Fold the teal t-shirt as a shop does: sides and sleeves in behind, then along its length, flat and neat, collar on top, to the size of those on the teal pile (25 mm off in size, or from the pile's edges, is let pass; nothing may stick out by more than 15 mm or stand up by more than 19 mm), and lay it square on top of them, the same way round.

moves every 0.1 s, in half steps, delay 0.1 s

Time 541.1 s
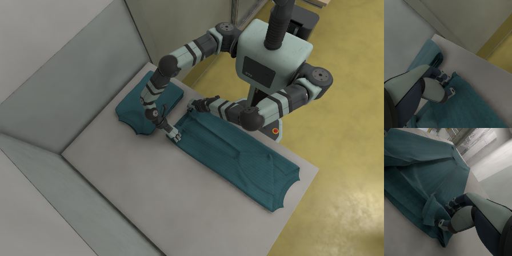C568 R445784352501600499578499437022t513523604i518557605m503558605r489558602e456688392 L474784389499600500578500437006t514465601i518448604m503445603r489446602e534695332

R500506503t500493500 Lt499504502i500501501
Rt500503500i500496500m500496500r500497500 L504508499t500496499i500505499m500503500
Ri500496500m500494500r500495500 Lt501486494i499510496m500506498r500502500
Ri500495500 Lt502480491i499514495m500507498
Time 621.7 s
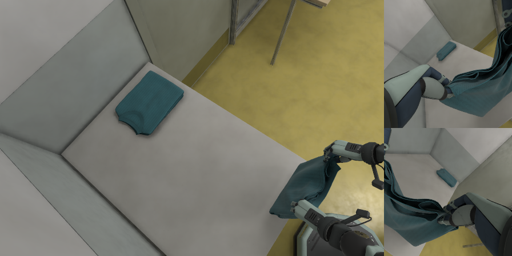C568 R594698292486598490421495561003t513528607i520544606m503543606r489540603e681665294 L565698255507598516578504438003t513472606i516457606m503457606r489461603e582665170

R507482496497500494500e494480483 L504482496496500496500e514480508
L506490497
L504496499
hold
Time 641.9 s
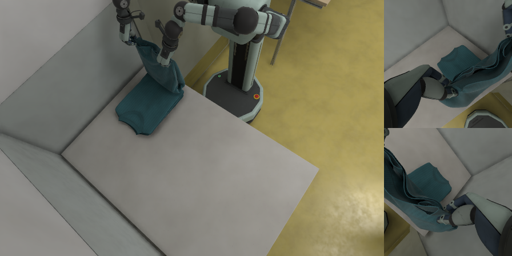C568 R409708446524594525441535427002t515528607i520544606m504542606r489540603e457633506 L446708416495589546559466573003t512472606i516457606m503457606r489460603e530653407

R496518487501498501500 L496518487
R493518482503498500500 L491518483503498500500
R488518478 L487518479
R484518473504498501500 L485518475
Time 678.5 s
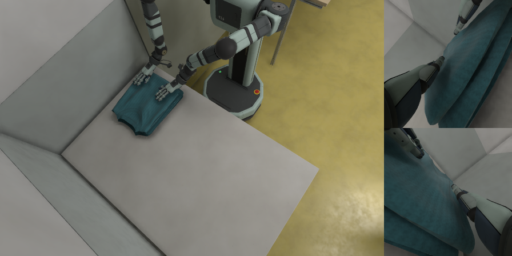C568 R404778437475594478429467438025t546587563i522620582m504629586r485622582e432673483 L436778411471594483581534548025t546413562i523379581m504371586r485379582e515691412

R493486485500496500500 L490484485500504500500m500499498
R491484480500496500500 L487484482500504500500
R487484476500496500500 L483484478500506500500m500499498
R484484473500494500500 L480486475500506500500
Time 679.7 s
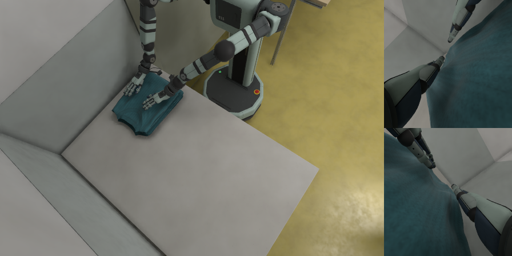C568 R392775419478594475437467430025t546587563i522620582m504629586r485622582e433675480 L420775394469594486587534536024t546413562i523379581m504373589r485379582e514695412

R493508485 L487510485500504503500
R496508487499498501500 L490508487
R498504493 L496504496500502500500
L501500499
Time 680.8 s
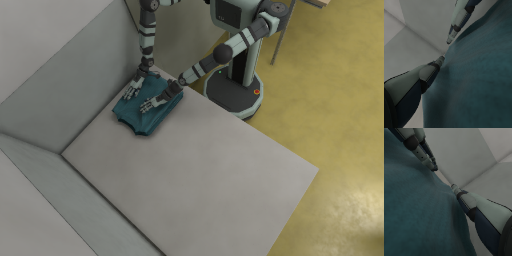C568 R390777416478594473439465429025t546587563i522620582m504629586r485622582e433680478 L417777391468594487588534534024t546413562i523379581m504373589r485379582e513701414

hold
R503504500 L504504501
R501512501 L506512500
R501518501 L506518500
R501520501 L504518499
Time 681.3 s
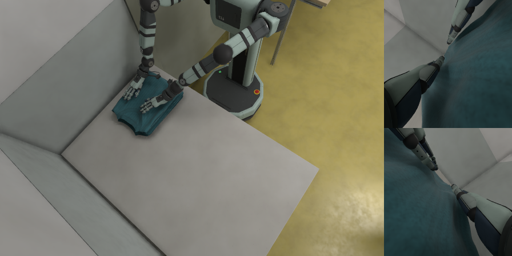C568 R390779416478594474439466429025t546587563i522620582m504629586r485622582e433681478 L417778391468594487588534534024t546413562i523379581m504373588r485379582e513702414

R501520501 L503520500
R501518501 L504518501
R500518503 L506518500
R500520503 L506518500
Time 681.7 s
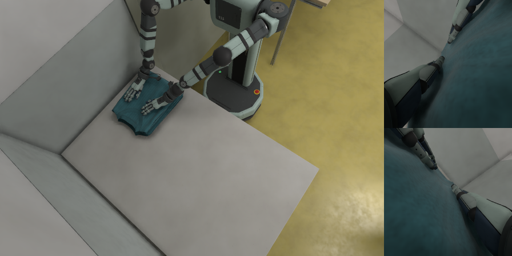C568 R389783416478594473439465429025t546587563i522620582m504629586r485622582e432685477 L417783391468594487588534534024t546413562i523379581m504373588r485379582e513707415

R501520501 L506520500m500498497
R501520501 L506522500m500498497
R500524503r500499501 L507520498m500498497
R500522503m499498502 L507520498t500500501
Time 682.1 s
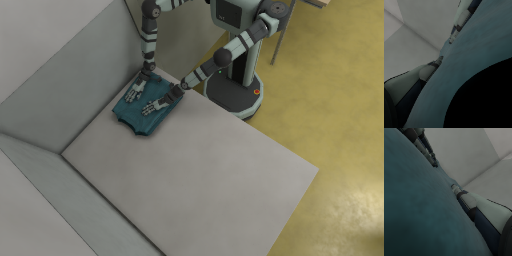C568 R389787416477593473439464429026t546587563i523622580m504630584r485623580e432689476 L417786390466593486587536533026t546413562i523379580m504370584r485377580e513711416

R499518504m499497504r500497503 Li499502502
Ri500497503m499496505r500496504 Lm499501499r500504504
Rt501500500i499496504r500495505 Li499503503m499501499r500504505
Rm499495506 Li499503504m499502500r500505506
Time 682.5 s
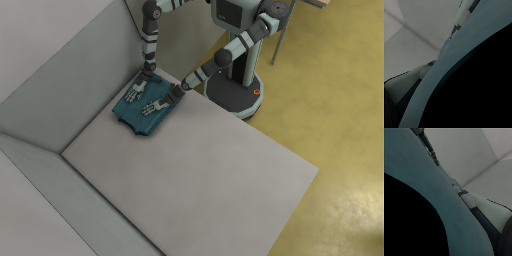C568 R389788416476593471440462430027t546587562i523623579m504631583r486624579e432691476 L417786390465593486587537533027t547412562i523378579m504369583r485376579e513712416

Ri499496505m498494506r499495506 L506516500m499501499
Ri499496505m498494506r499495506 Li499504504m499501499r499506507
Rm498494506 Li499504505m499503501
Rt499500500i499495505m499494507r500494506 Lm499501500r499507508
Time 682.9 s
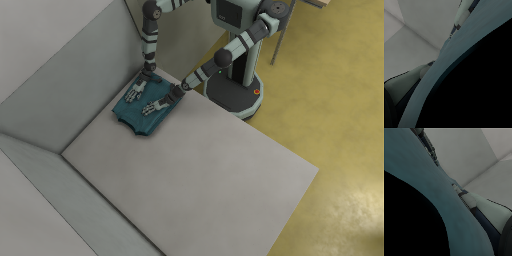C568 R389787416476592471440462430026t547587562i523622580m504630583r485623580e432691476 L417787390465593486587537533027t547412562i523378580m504369581r485376579e513712416

Ri499495505r500494507 Li498505505m499501501
R500516506i499495505 Li498505505m500503505r499507508
Rt500500501i499496505m498494507 Li498505505m500504506r500508508
R503516506 Lm500504506r500508508
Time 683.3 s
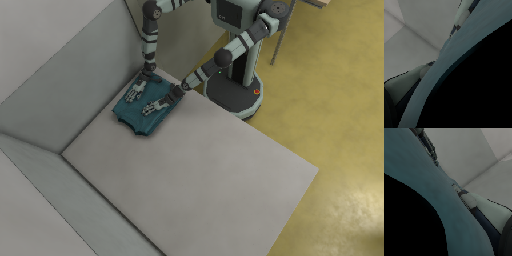C568 R389787416475592471440462430025t546587562i523621580m504630584r485622581e432691476 L417786390465593486587538533026t547413562i523379580m503370581r485377580e513712416

Ri499496505m498493507r500494506 Li499505505m500503504r499508508
Ri499495505 Li499505505m500503505r499508508
Rr500494506 L508516500m500504505r499508509
Lm500504506
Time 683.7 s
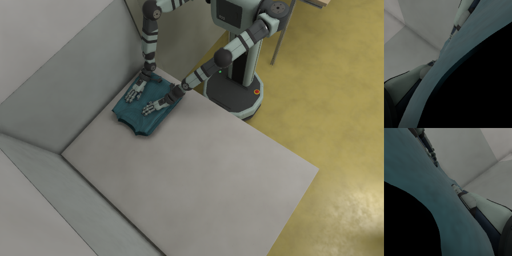C568 R389787416475592471440461430025t547587563i522620581m504629585r485622582e432691476 L417786390465592486587538533025t547413562i523380581m503370584r485378581e513712416

R502518507
Li499504505m500505505r500508508
hold
Ri500497505 Lm500505505r500508508
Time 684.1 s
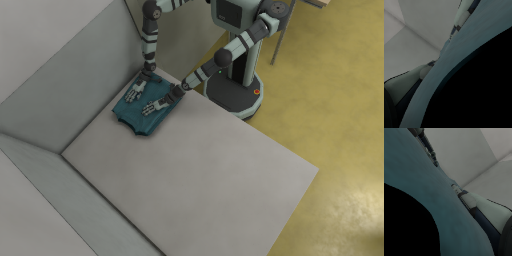C568 R389787416475592471440461430024t547587563i522620581m503629586r485621582e432691476 L417786390465592485587538533025t547413563i523380581m503370585r485378582e513712416

Rm499494506 Lr499508508
Li498503504
R502514507 L508516500
R502510507i500497503 L508512500
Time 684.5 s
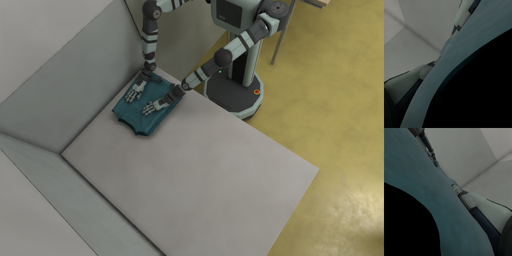C568 R389787416475592471440461430025t547587563i522620582m504629585r485621582e432691476 L417786390465592485587538532025t547413563i523380582m504371585r485378582e513712416

R502506507t499500499 L507506501i499502502
R502500507 L507502501
R503496506m499495506 L508496500
R503490506t501500500m499496505r500497504 L508492500r499506505
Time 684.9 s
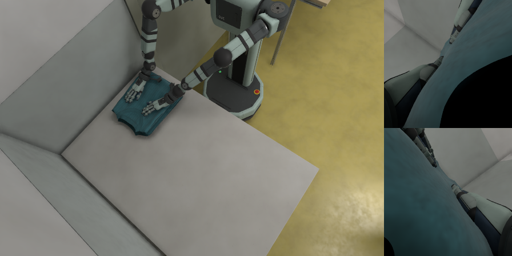C568 R389786416476593472440463429023t546587562i523619583m504627587r485620583e432689476 L417785390466593486587537533023t547413563i522381584m504372587r485380584e513710415

R503484506t500501500m499497504 L507486501
R501478504i499499500m499498502r500499502 L507480501i500499498m500501501r500503502
R503472503t500500501i500501498r500499500 L506474500i500498497r500501501
R503466500501500499500i500503497m500502497r500501499 L504468501i501497496m500497497r500499499
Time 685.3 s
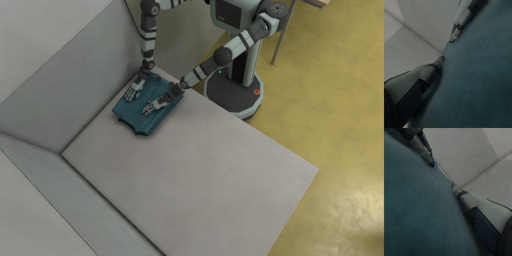C568 R389783416478594473439465429021t546588562i522618585m503625591r485618586e432685477 L418782390468594487588535533021t547413563i521384586m504375589r485384587e513705414

R503464500503500497500t501499500m501504496r500502498 L504462501504498499500r500495495
R503462500508500494500t499500500m501504495r500504496 L504460499507494496500m500497497
R501458499513498490500t500500499 L506458497513488493500i501497496r501496496
R503456497517498486500t501500500m500502497r500502497 L508456497518486490500
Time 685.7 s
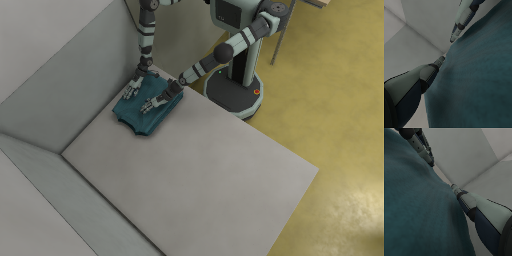C568 R389776417480595476438469428024t546587563i522621581m503628587r485620585e433678479 L418775390469595489587532536023t546413563i522383586m504372587r485381584e513699413

R501454499521500484500t501500500m500502497r500502497 L514454494520484488500r500498499
R501452499521498484500m500502497 L518454493518484487500
R501450499521498484500 L521454493520484485500
R501450499521500484500 L524452490521482487500r500500499
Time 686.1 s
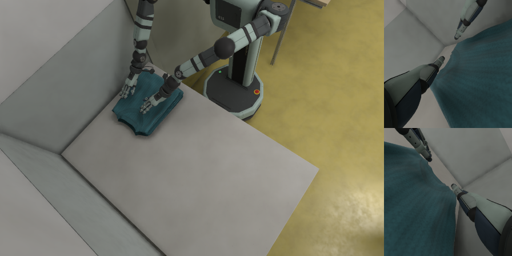C568 R389766417492599490436487424024t547587562i522621582m504627588r486620584e436669480 L420765389479598500585519550023t546413563i522382585m504371586r485378581e514691413

R503452500521500484500 L528452488521482487500
R506454500521498484500 L532454487520484488500r500499498
R503454500520498485500 L535456487520484488500r500499499
R504458501518498487500 L534458488517486488500r500498498
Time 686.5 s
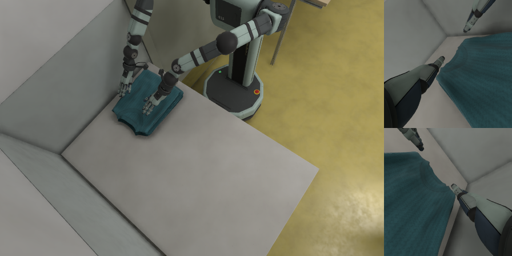C568 R389756417505600505436507423023t547587562i522621582m504626589r486620584e439665480 L426755387487598513578502562023t546413563i522382585m504371586r485379584e516683413

R504460501517498486500 L534460488515488490500
R504462501515500487500 L534464488515488490500r500498498
R504466501515500490500 L534468488515488490500r500499498
R504472501513500490500 L531470488513490493500
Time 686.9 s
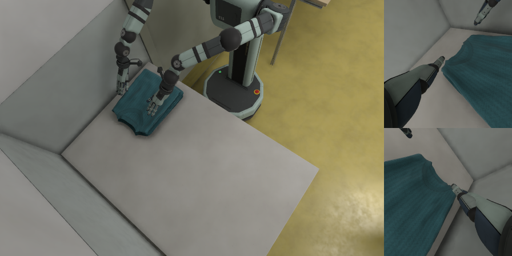C568 R390747417515597518438524425023t547587562i522621582m504626589r486620584e441664479 L433747384493597525571487569023t546413563i522382585m504371586r485378582e519678412

R504474501511498491500 L529474490510492493500
R504476501510498493500 L527478492510492493500r500499499
R504480501510500493500 L523480494508492494500r500499499
R506482503508500494500 L521482493507494496500
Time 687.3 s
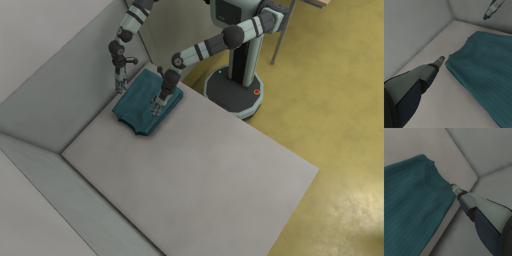C568 R390741417522594527441534427023t547587562i522621582m504626589r486620584e441666477 L438741382497594533565477573024t546413563i522382585m504371586r485379583e521675411

R506484503507500496500 L520484494506496497500r500498498
R504484501504500496500 L518486495506496497500
R504490501504500496500 L516490498504496496500i500497497
R503494503 L508496500501498499500
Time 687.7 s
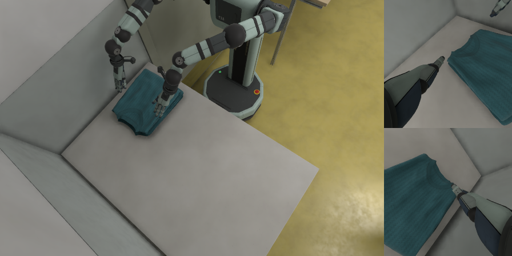C568 R391738418526591531442541429023t547587562i522621582m504626589r486620584e441668475 L442738381498593537561472574024t546413563i522382585m504371586r485378582e522673411

R503498503 L504498501
Li500498498
Li500498498
hold
